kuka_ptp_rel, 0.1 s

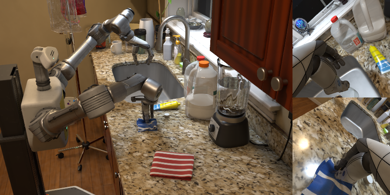R joints -58 144 74 112 143 -48 -39, 521 -152 933, -1 -3 -100, 9 100 -3, 0, tips 17 39 135, 26 55 136, 7 55 136, -11 54 132. L joints 112 60 -62 95 -91 95 -123, 563 101 1133, 2 0 -100, -100 6 -2, 40, tips 14 -23 134, 25 -79 135, 6 -79 135, -11 -79 131. Torso joints 514. Camera 235 -1498 1730, 19 88 -44, 97 -22 -3

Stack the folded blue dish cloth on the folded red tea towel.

R: PTP_REL {A1 0.89, A2 -0.19, A3 0.71, A4 -1.00, A5 0.81, A6 -1.74, A7 0.19}
R: SET_thumb({thumb_x 0.1, thumb_y -0.9, thumb_z -0.4})
R: SET_index({index_x -0.4, index_y 1.2, index_z 0.6})
R: SET_middle({middle_x 0.1, middle_y 2.7, middle_z 0.1})
L: PTP_REL {A1 0.01, A2 0.04, A3 0.02, A4 0.05, A5 0.01, A6 0.01, A7 0.03}
L: GRIP(40.7)
